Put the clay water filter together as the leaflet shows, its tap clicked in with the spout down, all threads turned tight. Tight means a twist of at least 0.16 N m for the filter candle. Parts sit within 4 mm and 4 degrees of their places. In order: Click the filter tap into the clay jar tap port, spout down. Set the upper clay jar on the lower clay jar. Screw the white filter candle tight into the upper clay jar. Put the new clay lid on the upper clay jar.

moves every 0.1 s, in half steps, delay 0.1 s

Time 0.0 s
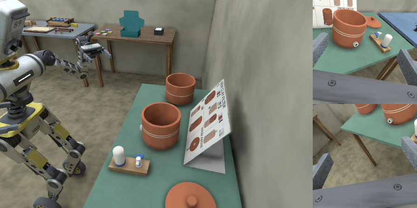C537 R373609373571528564560521423110e262603341 L422607493567521429428494431110e361660554

hold
B505500506
B517500520
B532501538
L506504502 B544502552
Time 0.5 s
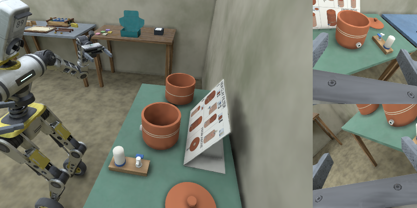C537 R384609376568528568565521427110e275603337 L426607499571521433432494426110e362660555

R506502502 L503502502 B550503558
R503500502 B548502555
B539502546
B525501530
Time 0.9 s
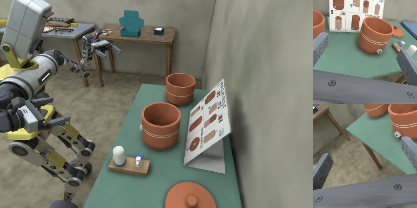C537 R414610385556529577575521437110e307603331 L437608513580521444444494417110e364660559

R494498498 B509500512
L497498498
hold
hold
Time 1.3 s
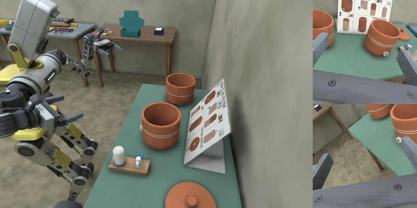C537 R419609388554528579577521440110e320603329 L438607516582521447447494415110e364660560

hold
hold
R503502499500500500460
R517508496502506501460
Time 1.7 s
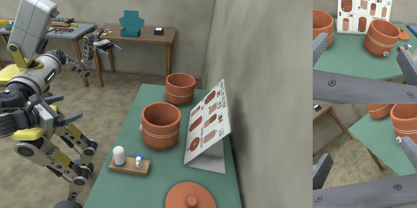C537 R420609388554528579577521440110e320603329 L438607516582521447447494415110e364660560

R534516491508512503460
R557526485519520500480
R577532481528530497500
R588534478538540501500
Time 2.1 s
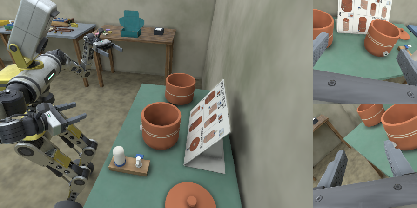C537 R432615385565518574568530433060e326605326 L438607516582521447447494415110e364660560

R592538479541544507500
R590542479541542514500
R583542478541540522500
R577542481540540526500
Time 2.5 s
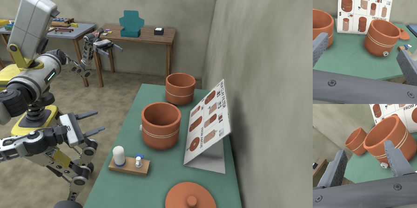C537 R451623380584506553541557429060e339615321 L438607516582521447447494415110e364660560

R572544485539538532500
R568544487535536537500
R563544488533534541500
R555542488531532544500
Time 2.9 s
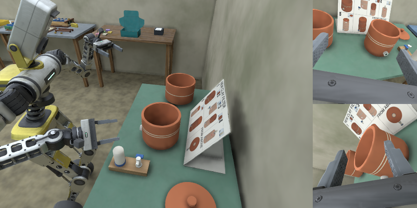C537 R466633377593518532504581442060e355616320 L438607516582521447447494415110e364660560

R549542491527532546500
R542542494522532550500
R538540493519530552500
R530538493516528553500e575464520
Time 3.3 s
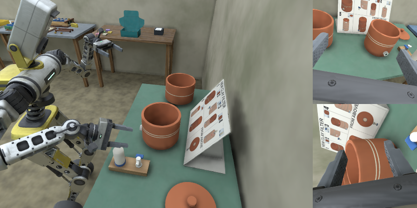C537 R475641375588544518466585459060e368611320 L438607516582521447447494415110e364660560

R524536496513530554500e576458526
R518536498507530555500e580454535
R516536498505530555500
R512532496501532553500
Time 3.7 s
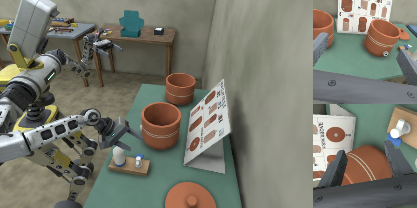C537 R480650374566575505427565478060e385602326 L438608516582521447447494415110e364660560

R507530497499532554500
R502530497494532553500
R499528497491532551500
R498526496488530547500
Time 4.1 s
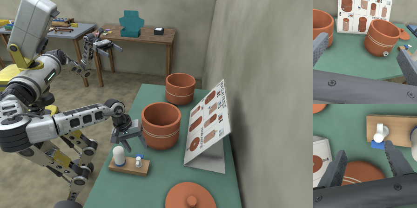C537 R481656374530595491405530498060e402596338 L438607516582521447447494415110e364660560

R496522495486526543500
R496520495489522531500
R496518495493516519500
R499512494496510509500
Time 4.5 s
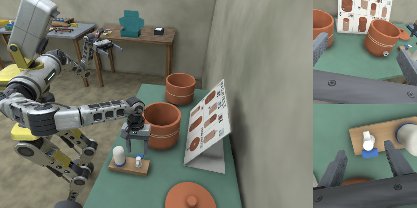C537 R480661373498598480401501516060e417597354 L438607517582521447447494415110e364660560

hold
R500500500
hold
R500502500
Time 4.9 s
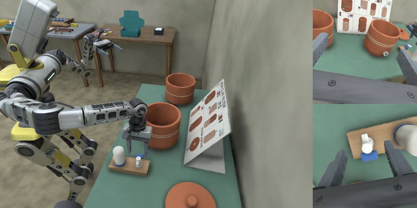C537 R480662373496598479402500518060e417597355 L438607516582521447447494415110e364660560

R500512500e502500501
R500526500e503506502
R501542503500498500500e505514503
R501556503e505522503
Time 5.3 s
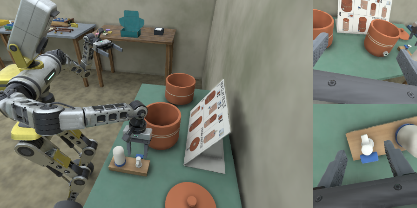C537 R480667373496598479402500518060e418599355 L438607516582521447447494415110e364660560

R501554503
R502544501
R502532501501500498500
R500522500
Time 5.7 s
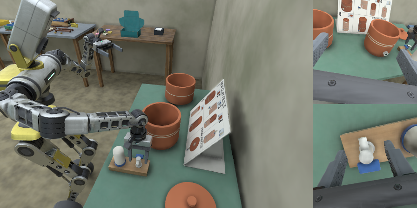C537 R480677373496598479402500517060e419603356 L438607516582521447447494415110e364660560

R500512500
hold
hold
hold
R500500500500500500460
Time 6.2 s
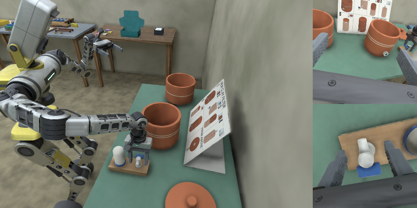C537 R481679373497598480401500517060e419604356 L438607516582521447447494415110e364660560

R500500500500500500460
R500500500500500500460
R500500500500500500479
hold
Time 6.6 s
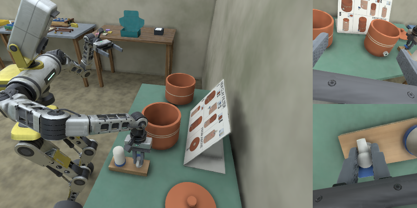C537 R481679373497598480401500517020e419604356 L438607516582521447447494415110e364660560

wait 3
R500482500 L508506484502504501460
R499462502501500498500 L517512466505508503460
R498450511505498489500 L526518448508516503460
R495450526511496476500e469464463 L536524430511524505480
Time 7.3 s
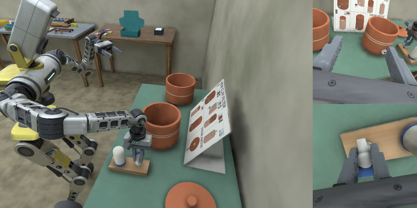C537 R480674374499598480402502517020e419603355 L441609511579524444443495418067e365659561

R486464555518496461500 L542532413515532507500
R472480584526496452500 L546536403518538509500e581470488
R461496597536498452500 L549538398520540510500e599476469
R456508598542502453500 L550540397522538510500e604478453
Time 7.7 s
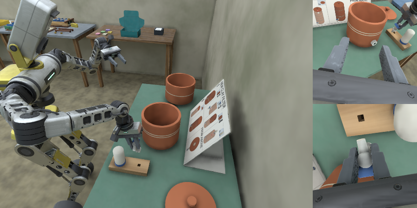C537 R475667390534594499407533518020e407598341 L452617489559537428422500437050e384652559

R456518591546508458500 L549540398523536508500e601480439
R457522582547514464500 L548538400522536510500e595476430
R461522572549520468500 L548540400522532510500e586474422
R466522564550526470500 L548540400521528509500e578474417
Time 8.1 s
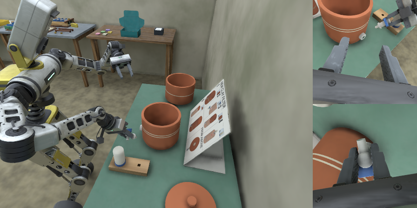C537 R466671408561576524423548542020e401607334 L463626467536554423409503460050e404647544

R471522555549530472500 L548538400519524507500
R477520547548534474500 L548538400519520507500
R483516541544538476500 L548538400517518506500
R486512536543540478500 L547536404515514507500
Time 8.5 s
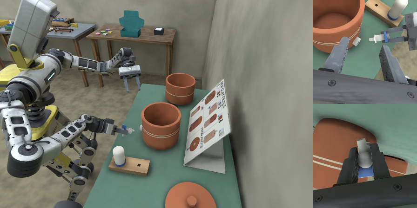C537 R460676419580552529447541574020e401625336 L473635445519566427403502476050e418639525

R491510532543542478500 L545532415511510505500
R496508528540546478500 L538528427508508503500
R500504526535548482500 L528520446506504502500
R504502524531550485500e524574585 L518514464503502502500
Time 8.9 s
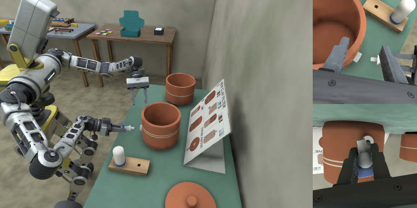C537 R459678426594532511482520596020e406645349 L481641430513572431402500482050e423632509

R508498522526548486500e522562588 L509506482502502501500
R510494521523542486500e517552585
R511494519518532488500e511536567
R511492519512520489500
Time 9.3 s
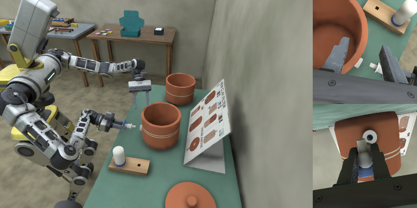C537 R461677430596523488512504599020e409654363 L482642427511572432401500483050e424630506

R507494512
R502498504501502498500
hold
hold
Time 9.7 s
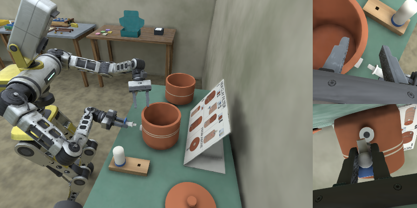C537 R462676432596520482518499598020e410657370 L482642427512572432401500483050e424631506

R507510500 L503510492
R513520501 L505522482
R516524501 L506536473
R513522501 L505544470498500499500
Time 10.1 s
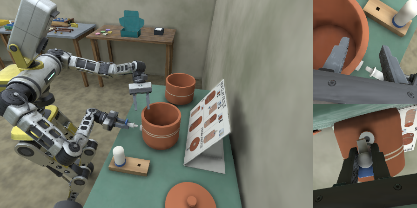C537 R465679432596520482518500598020e410658371 L483646424512572432401500483050e423632503

R506514502500500500500 L506542473
L505534477
L503524481
R500500500 L501518487
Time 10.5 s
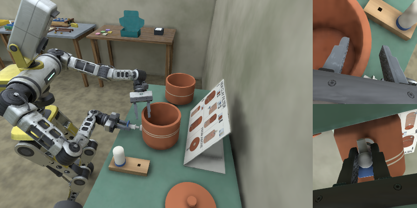C537 R465681433596520482518500598020e409659371 L484654419512572431401500483050e423634499

hold
hold
hold
hold
L500500500500500500460
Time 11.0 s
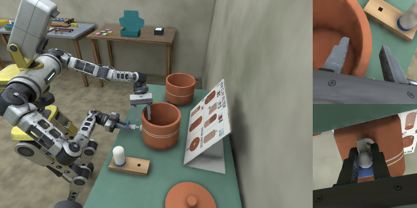C537 R465681432596520482518500598020e409659371 L484655418512572431401500483050e422634498

L500500500500500500460
L500500500500500500462
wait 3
R503500499
R507500500498500499500
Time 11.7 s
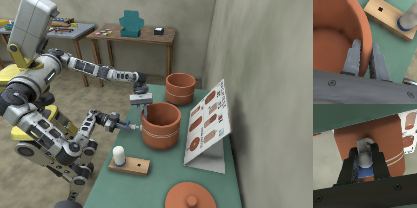C537 R465681432596520482518500598020e409659371 L484655418512572431402500483015e422634498

R510498499
R510498499
R509500497
R509500497
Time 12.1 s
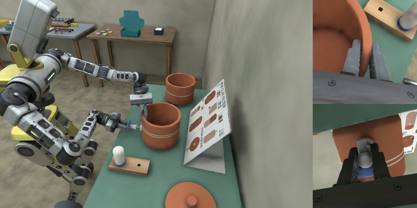C537 R467681432596519482518500598020e410658371 L484655418512572431402500483015e422634498

R511500498
R511500498
R511500498
R511498498
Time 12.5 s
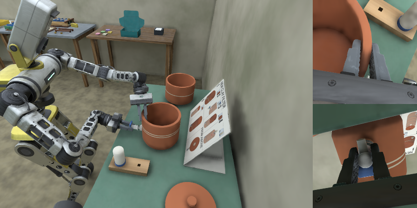C537 R470681432596519482518500598020e410658371 L484655418512572431402500483015e422634498

R508498498
hold
hold
hold
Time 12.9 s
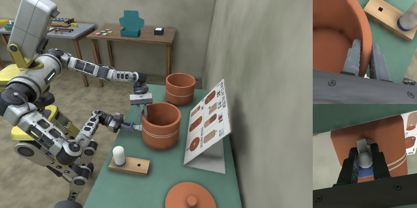C537 R471681431596520482518500598020e410658371 L484655418512572431402500483015e422634498

R506500499e506494502 L500508500
R511500498 L500516500
R513500499 L500524500
R517500496 L497530501
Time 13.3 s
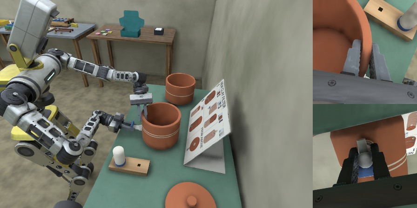C537 R472681431596520482518500598020e411657371 L484655418512572431402500483015e422634498

R519500496 L497532501
R525500495
hold
hold
R530498493 L494536501
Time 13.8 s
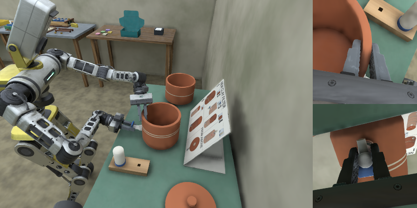C537 R472681431596520482518500598020e411657371 L484655418512571431402500483015e422634498

R536498492 L492538502
L490540501
hold
R536498492
hold
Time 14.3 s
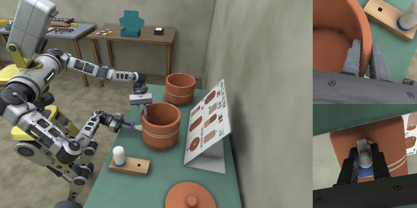C537 R472681432596520482519500598020e411657371 L484655418512571431401501483015e422634498

R534498491 L494538501
R525498495 L496530500
R514498497 L497520501
R504500498 L500510500
R494500501 L500502500
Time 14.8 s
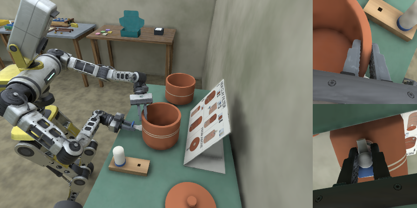C537 R472681431596520482519500598020e411657371 L484655418512571431401500483015e423634499

R493500500 L502500501
hold
hold
R500500500500500500500 L500500500500500500500
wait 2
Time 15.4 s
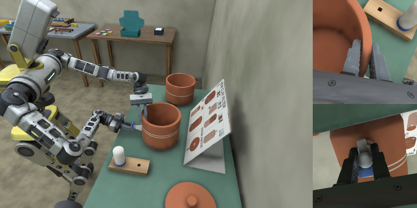C537 R472681431596520482519500598020e410657371 L484655418512571431401500483015e422634499

hold
R498500499500500500540 L498500499500500500535
R498500499500500500540
R500500500500500500540
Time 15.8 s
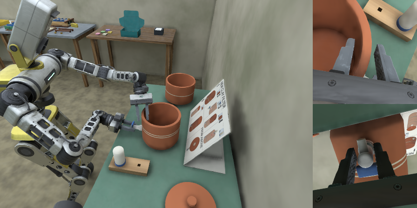C537 R472681431596520482519500598059e410657371 L484655418512571431401500483050e422634499

R500500500500500500521
hold
hold
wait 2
R492500502 L500494504
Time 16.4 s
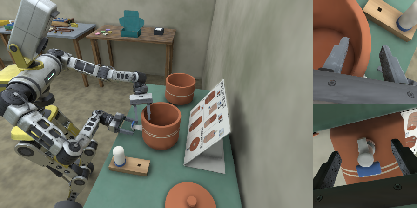C537 R472681431596520482519500598080e410657371 L484655418512571431401500483050e422634499

R472496506499500497500 L499480513
R450492511498498499500 L496462524503500499500
R435490513498496503500e494508501 L493444536
R436490511492488509500 L488434552506500502500
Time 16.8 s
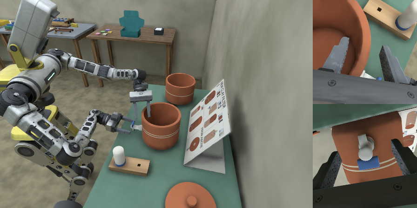C537 R464680433596520483517501598080e409659371 L483649422512572432401500483050e423632503

R457490503479472517500 L478432571520498506500
R479492491469460525500 L467436588534496510500
R495492478464456529500 L456450600542492513500
R505490467465458532500e501418417 L451462609543486511500
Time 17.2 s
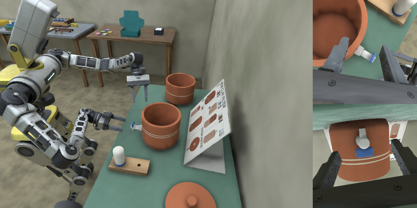C537 R456678433595530497498515599080e409654363 L479636436510581442402499481050e425624510

R509486460466460535500e496406419 L451468613540478509500e493452569
R512484453466460535500e485404424 L453470617535472508500e482434586
R513482447464460537500 L456470619531466511500
R510478440465462539500 L462472621527462510500e460414588
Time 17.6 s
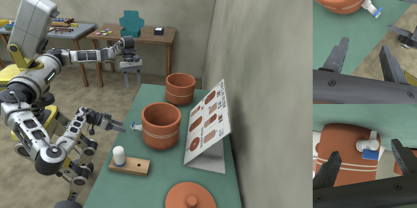C537 R458675423580558515457537582080e406630342 L468627464511596473407501463050e422610529

R509476434467464540500 L469472618522458510500e448400588
R506474432468466542500 L473470623517454511500e442414575
R505472427467466543500 L478474622513456513500e444438561
R502468423468466546500 L483484622511458512500e446458553
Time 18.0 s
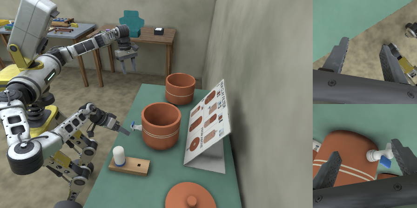C537 R460669410557580517430538560080e401617335 L461622487510599490421502438050e413594544

R498464418471466548500 L486500622510462511500e450480551
R493462415474468548500 L483518618505466510500e450494551
R490462415481472545500 L483542608503472509500e452514552
R490466427484476540500 L480558594503480507500e456530550
